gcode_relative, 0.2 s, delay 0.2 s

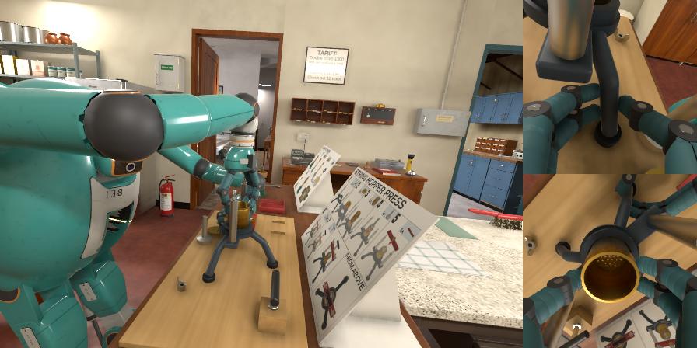R 465 -20 176, 1 1 -100, 59 80 1, 50, tips 0 -34 146, 12 32 147, -12 32 147. L 425 55 58, -22 -87 -45, -96 11 25, 13, tips 0 15 144, 12 -16 146, -12 -15 146. Base. Camera 563 -615 395, -8 97 -22, 99 9 7

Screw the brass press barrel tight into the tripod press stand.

T1 G91 G1 X0.2 Y0.4 Z-0.2 A0.0 B0.4 C-24.2 S32.6
T1 M100 (thumb) 0.0 10.0 -2.5
T1 M100 (index) 0.0 -5.8 -1.3
T1 M100 (middle) 0.0 -6.8 -2.3
T2 G91 G1 X0.0 Y0.0 Z0.0 A0.0 B0.0 C0.0 S0.0
